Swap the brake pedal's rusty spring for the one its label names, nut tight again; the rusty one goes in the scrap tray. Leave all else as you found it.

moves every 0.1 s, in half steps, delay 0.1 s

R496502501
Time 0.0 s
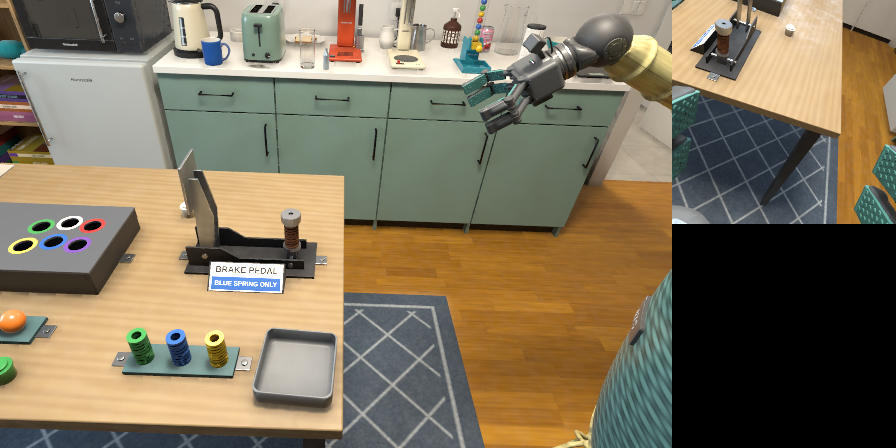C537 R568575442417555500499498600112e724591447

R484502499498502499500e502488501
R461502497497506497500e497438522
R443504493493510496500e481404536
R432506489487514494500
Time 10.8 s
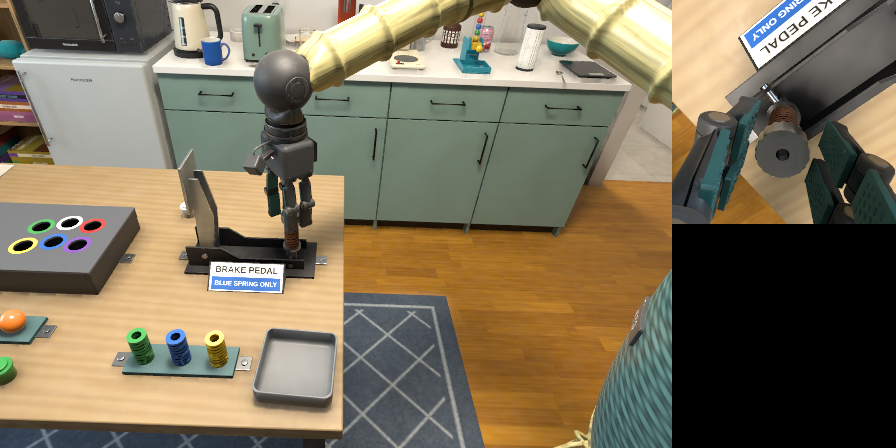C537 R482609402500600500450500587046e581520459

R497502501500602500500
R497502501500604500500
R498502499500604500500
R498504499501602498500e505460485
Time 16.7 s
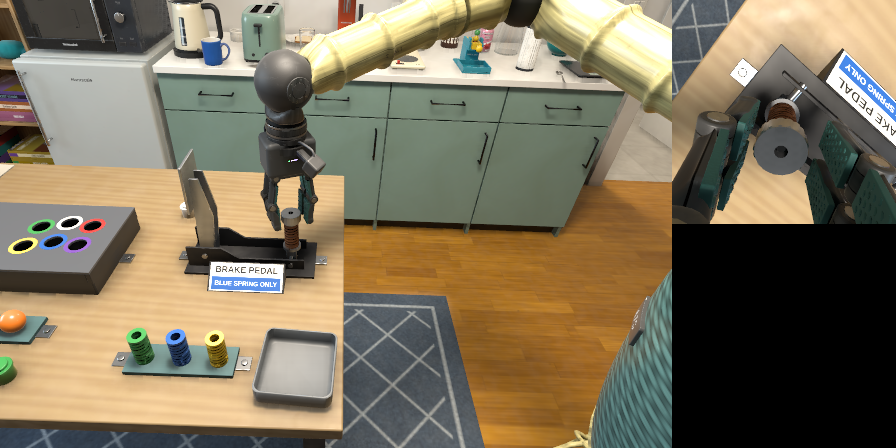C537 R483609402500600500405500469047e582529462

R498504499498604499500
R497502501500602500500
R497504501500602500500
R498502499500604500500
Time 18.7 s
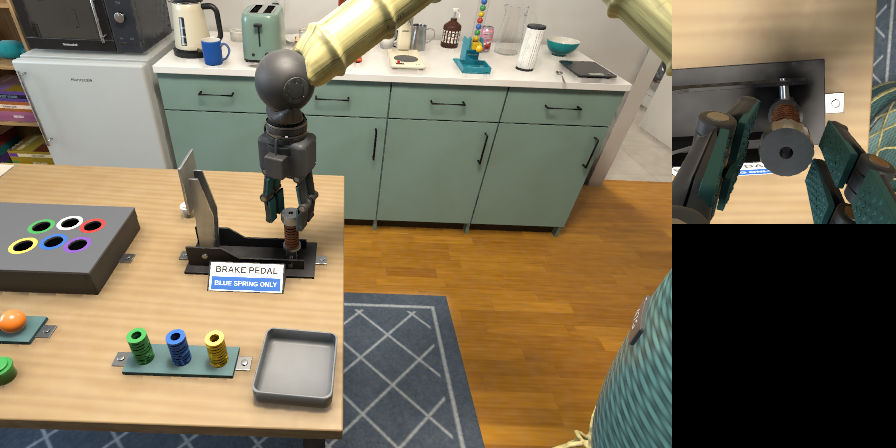C537 R483609402499600500589500454047e578497445

R497504501501526498460
R497504503500466500467
R497504503500416500500
R497504503500394500500
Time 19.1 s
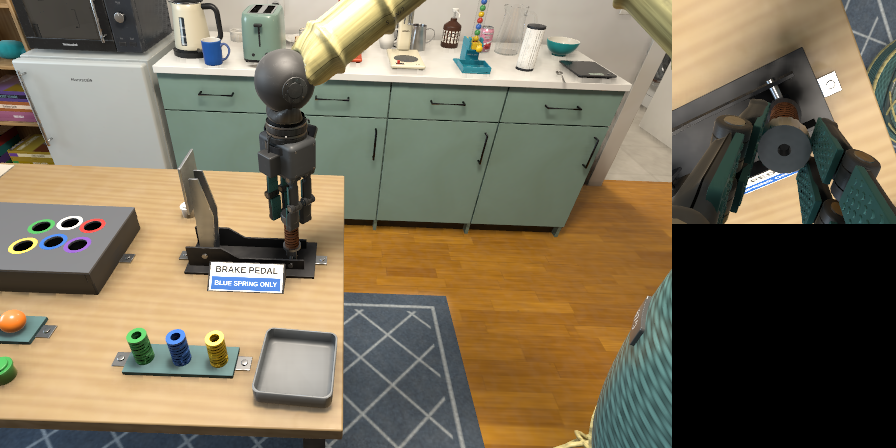C537 R483609402500600500578500437033e577494443

R495504502500390500500
R495504502500388500500
R495504502498388499500
R494504504498388499500e520532528
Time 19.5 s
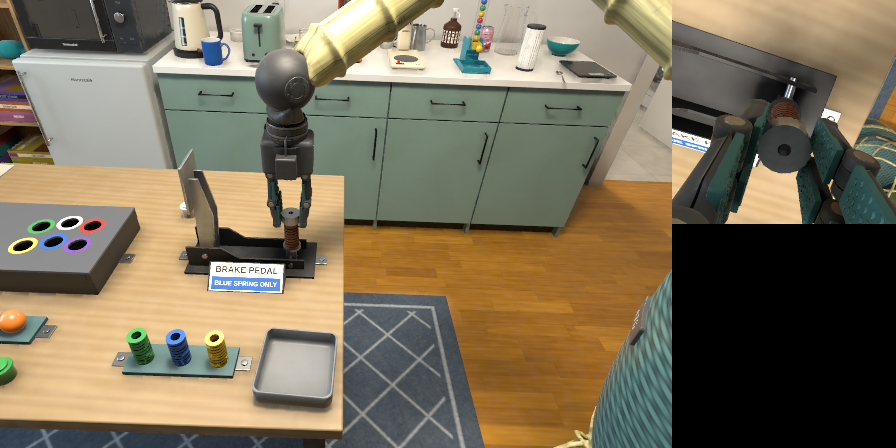C537 R483609402500600500599500511033e579503450

R494504504500388500500
R492504504500390500500
R493504502500392500500
R493504502500394500500
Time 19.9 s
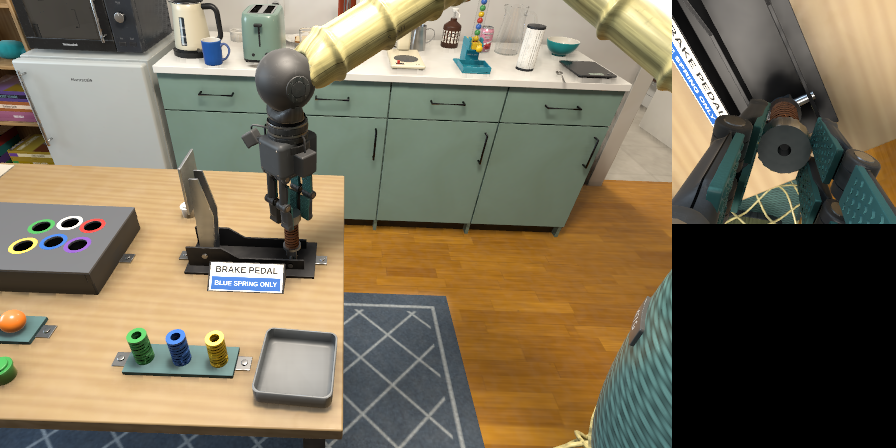C537 R483609402500600500560500580033e580511455

R493504502500394500500
R493504502500394500500e513524517
R493504502500394500500
R493504502500394500500
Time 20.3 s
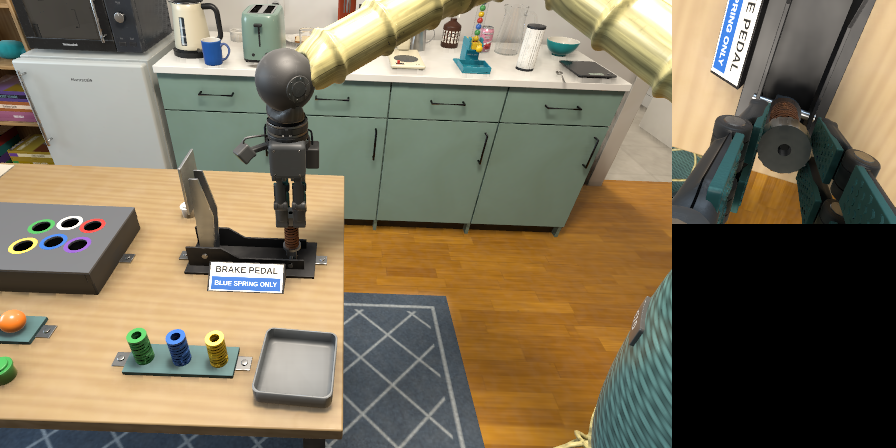C537 R483609402500600500487500599033e581517458

R494504500500394500500
R494504500498394499500
R494504500498394499500
R494504500498392499500
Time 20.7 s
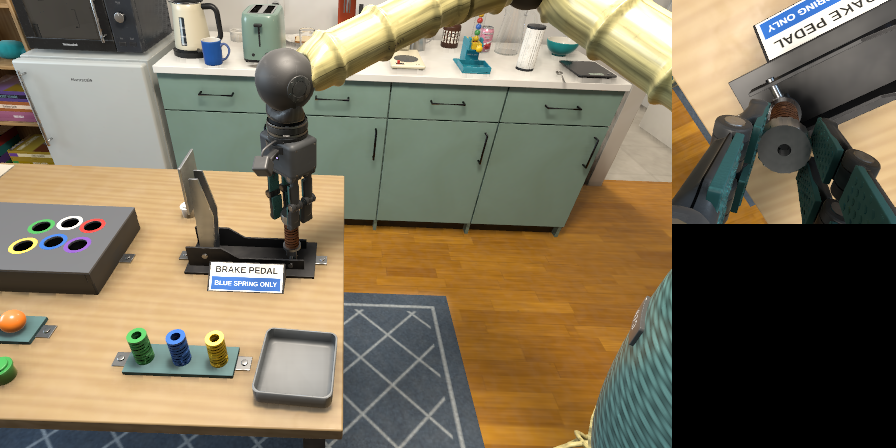C537 R483609402500600500421500562033e582523460

R494504500498394499500
R494504500498394499500e511520512
R496502499500394500500
R496502499500394500500
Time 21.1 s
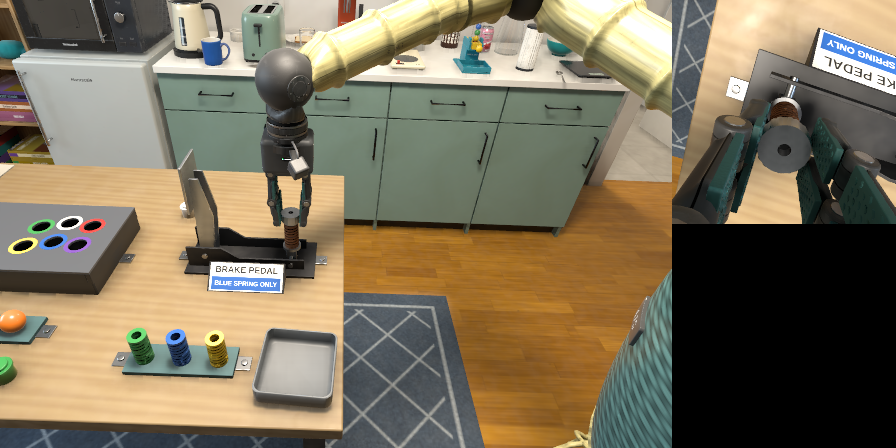C537 R483609402500600500401500489033e582528462

R496502499499394497500
R496502499501392498500
R496502501500392500500
R497502501500404500500e512510508
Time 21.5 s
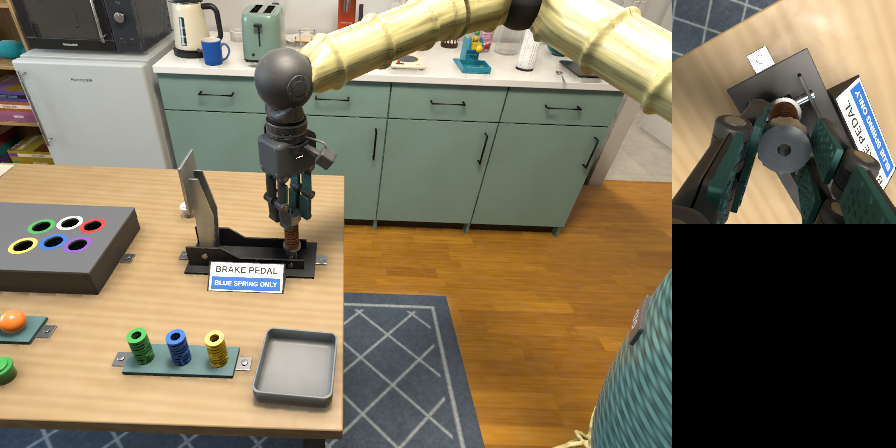C537 R483609402500600500430500429033e582531463

R497502501500442500500
hold
hold
R497502501500498500513
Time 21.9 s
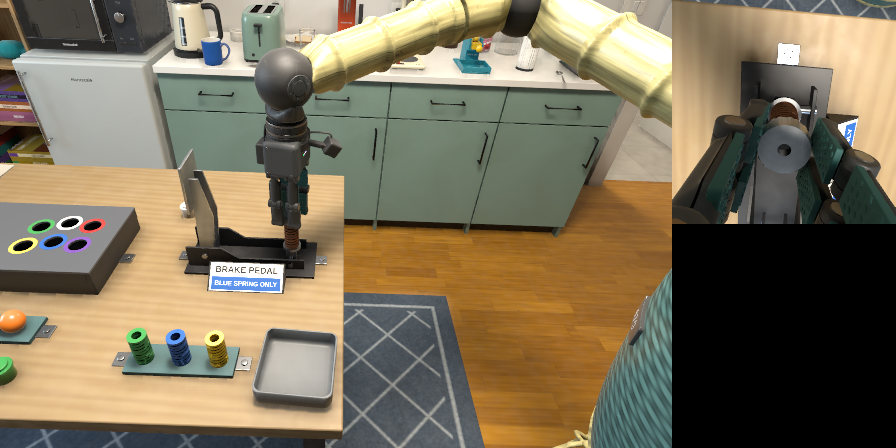C537 R483609402500600500478500403033e583534464

R497502501500494500500
R497504501500496500500
R497504501500536500500
R497504501501580498500
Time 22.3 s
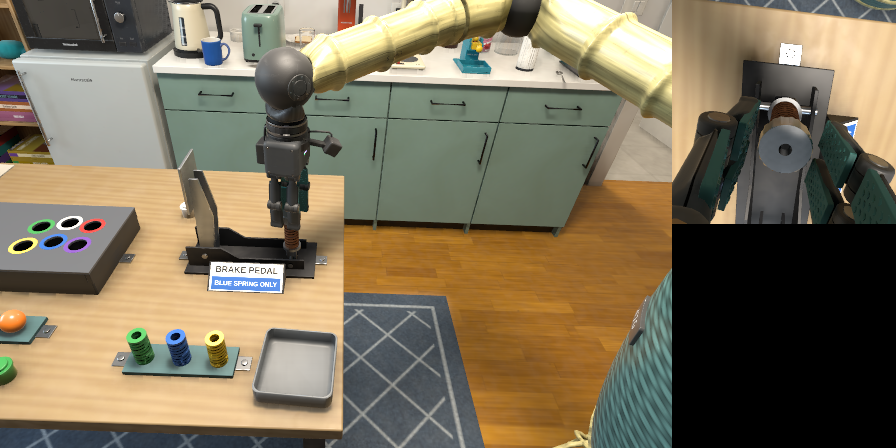C537 R483608402499600500480500402046e583534464

R498502499501600498500
R498504499500602500500e509476499
R497504501500602500500
R497504503500604500500
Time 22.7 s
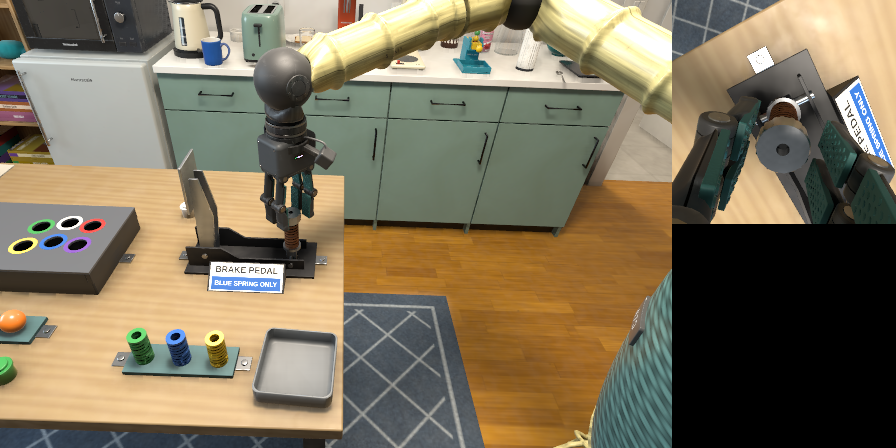C537 R483609402500600500424500435046e582531463

R496502501500604500500
R498502499500604500500
R500504500500604500500e510474497
R497502501500604500500
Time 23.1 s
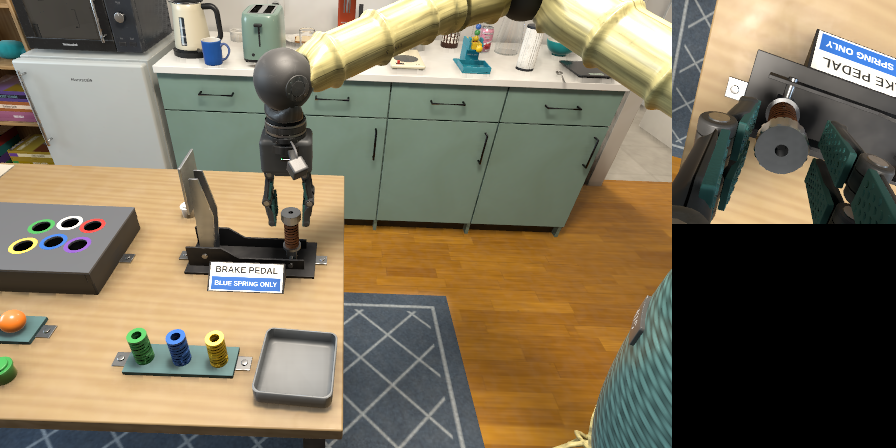C537 R483609402500600500400500508046e582526462

R497504501500604500500
R496502499500602500500
R496502499500604500500
R497504501500604500500
